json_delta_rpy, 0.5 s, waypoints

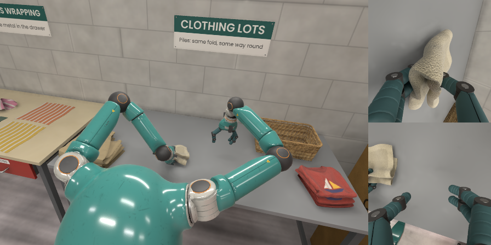R 557 -269 174, 15 13 -98, 35 -93 -7, 72, tips 0 -45 146, 12 44 147, -12 44 146. L 523 -15 37, 74 0 -67, 67 0 74, 5, tips 0 11 146, 12 -11 147, -12 -11 146. Base. Camera -377 -259 828, 84 18 -52, 23 -97 4

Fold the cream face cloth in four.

{"right": {"position": {"x": 0.0, "y": 0.0, "z": 0.1}, "thumb": {"thumb_x": 0.0, "thumb_y": -0.3, "thumb_z": 0.0}, "index": {"index_x": 0.0, "index_y": 0.3, "index_z": 0.0}, "middle": {"middle_x": 0.0, "middle_y": 0.3, "middle_z": 0.0}}, "left": {"position": {"x": 0.1, "y": 0.0, "z": 0.1}, "rotation": {"roll": 0.0, "pitch": -0.1, "yaw": 0.0}, "grip": 0.32, "thumb": {"thumb_x": 0.0, "thumb_y": 18.1, "thumb_z": -0.1}, "index": {"index_x": 0.0, "index_y": -16.7, "index_z": 0.1}, "middle": {"middle_x": 0.0, "middle_y": -18.2, "middle_z": 0.0}}, "base": {"forward": 0.0, "left": 0.1, "turn_left": 0.0}}
